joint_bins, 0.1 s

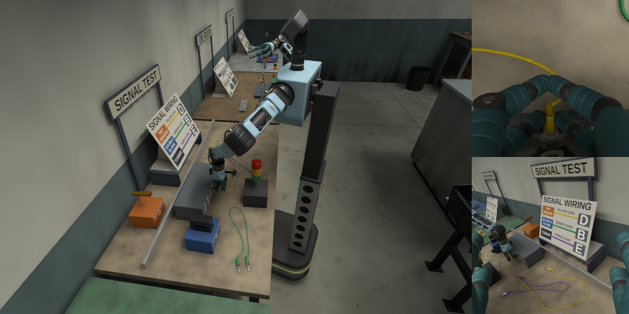R joints -4 60 44 100 -43 90 -128, 398 -366 543, 37 91 -16, 89 -40 -21, 112, tips 19 -66 131, 19 66 131, -19 66 131, -19 -66 131. L joints 40 83 -87 115 62 -53 -35, 294 367 54, -3 0 -100, -23 97 1, 0, tips 19 3 131, 19 -7 132, -19 -11 131, -19 11 130. Torso joints 893. Base. Camera -228 1213 973, 37 -72 -59, -90 -44 -3

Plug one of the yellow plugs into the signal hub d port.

128 128 128 128 128 128 128 255 128 128 128 128 128 128 128 128 128 128 128 128 128 128 128 128 128 128 128 0 128 128 128 128 128 128 128 128 128 128 128 128 128 128 128 128
